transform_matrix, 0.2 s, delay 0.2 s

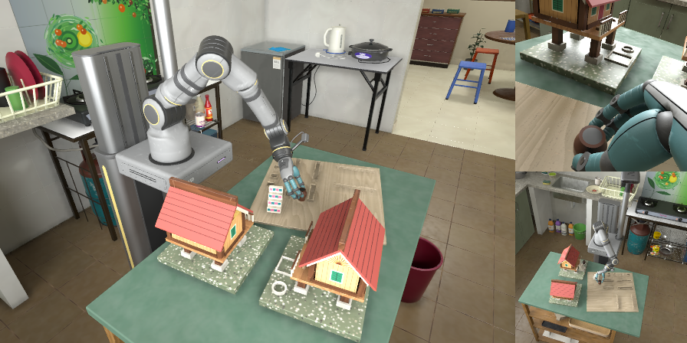R 485 114 64, 56 12 -82, 21 -98 0, 24, tips 14 20 105, 18 58 106, 3 57 105. Base. Camera 813 -649 641, -46 72 -52, 84 54 -1
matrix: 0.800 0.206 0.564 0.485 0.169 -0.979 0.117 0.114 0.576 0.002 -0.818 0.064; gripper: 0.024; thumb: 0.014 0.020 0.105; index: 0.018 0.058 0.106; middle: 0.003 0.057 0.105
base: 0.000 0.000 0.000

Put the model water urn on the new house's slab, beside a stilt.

matrix: 0.818 0.010 0.575 0.532 0.010 -1.000 0.004 0.001 0.575 0.002 -0.818 0.077; gripper: 0.009; thumb: 0.014 0.031 0.103; index: 0.018 0.054 0.105; middle: 0.003 0.051 0.104
